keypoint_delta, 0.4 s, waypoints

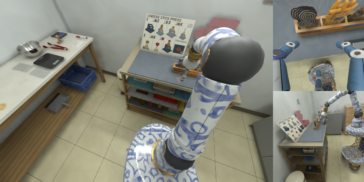R 341 509 534, 19 93 33, 55 18 -82, 119, tips 0 -65 146, 53 31 147, -65 38 147. Base. Camera 1437, 0 82 58, 100 0 0

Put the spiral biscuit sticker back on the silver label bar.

R510499505510504486491498514t500511500i484490498m499501500 B500500500
